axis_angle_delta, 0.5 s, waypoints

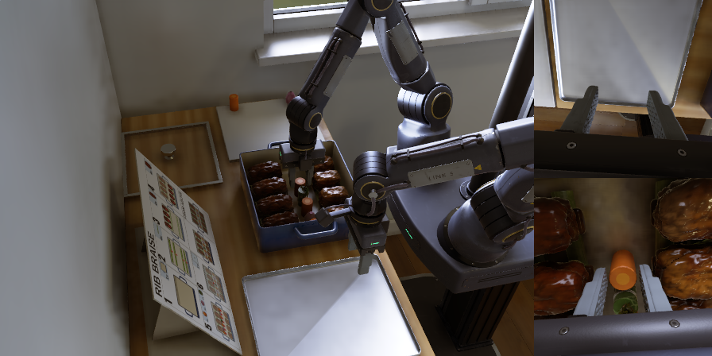R 407 -151 915, 0 0 -100, -100 1 0, 34. L 392 228 1052, 0 0 -100, -1 -100 0, 53. Base. Camera 729 889 1946, -16 -71 -68, -98 22 0

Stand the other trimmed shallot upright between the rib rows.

right position: -1.1 -5.6 9.2; rotation: -0.98 0.16 0.15 2.4; gripper: 5.0
left position: 0.0 0.0 0.0; rotation: 0.97 -0.24 -0.03 0.1
base: 0.0 0.0 0.0
